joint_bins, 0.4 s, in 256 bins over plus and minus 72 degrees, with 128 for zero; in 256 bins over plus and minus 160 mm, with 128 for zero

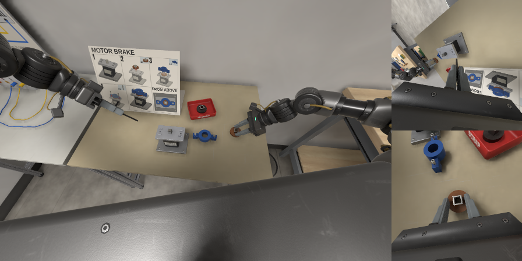R joints 61 66 -87 114 -40 4 -129, 434 -264 886, 13 63 -76, 98 -20 0, 36. L joints 106 54 -106 114 -51 29 110, 465 213 1079, -9 -60 -80, 74 49 -45, 5. Torso joints 786. Base. Head -8 59. Camera 117 -10 1466, 51 -7 -86, -15 -99 0

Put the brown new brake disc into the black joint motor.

128 128 128 128 128 128 128 0 128 128 128 128 128 128 128 0 128 128 128 128 128 128
